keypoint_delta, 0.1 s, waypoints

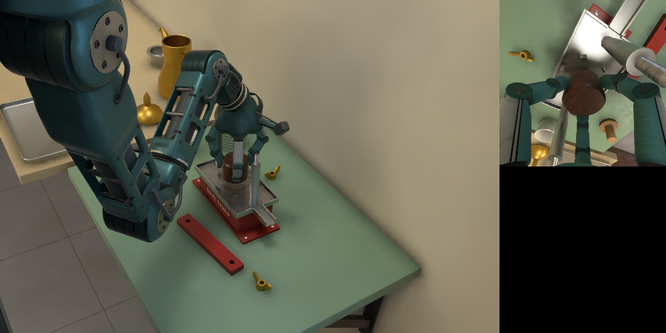R 9 680 866, 1 100 0, -85 0 -53, 49, tips 0 -31 152, 29 17 152, -29 17 152. Base. Camera 792, 3 62 78, 100 -5 0

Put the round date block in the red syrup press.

R501516499489500492512499508t500511497i486492495m514492495 B500500500
